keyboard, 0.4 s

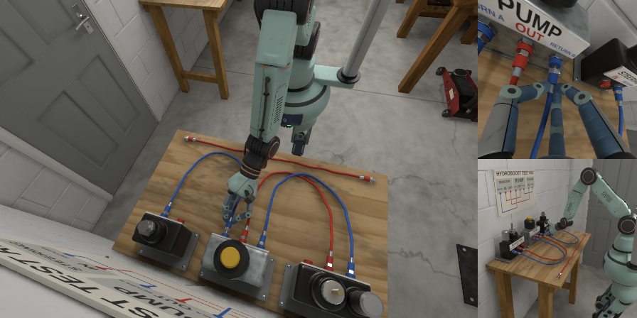R -90 680 188, -46 60 -66, -86 -10 51, 4, tips 0 -21 145, 5 0 149, -4 0 148. Base. Camera 1631, -7 86 50, 100 8 0

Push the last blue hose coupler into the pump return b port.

> a3 s7 z49
